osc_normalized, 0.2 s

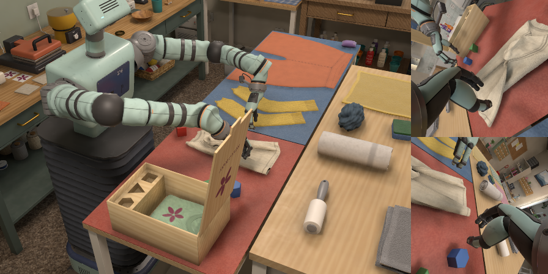R 620 -43 113, 13 -7 -99, 67 74 3, 32, tips 13 17 105, 18 62 105, 3 62 105. L 581 184 96, 14 6 -99, -6 100 5, 34, tips 12 -16 105, 18 -63 105, 3 -63 106. Base. Camera 1076 -1083 1004, -39 71 -58, 89 46 -3

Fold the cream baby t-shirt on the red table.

[0.000, 0.000, 0.000, 0.000, 0.000, 0.000, 0.21, 0.000, 0.000, 0.000, 0.000, 0.000, 0.000, 0.000, 0.000, 0.000, 0.142, 0.066, -0.031, -0.053, -0.038, 0.009, 0.16, 0.000, 0.000, 0.000, 0.000, 0.000, 0.000, 0.000, 0.000, 0.000, 0.000, 0.000, 0.000]
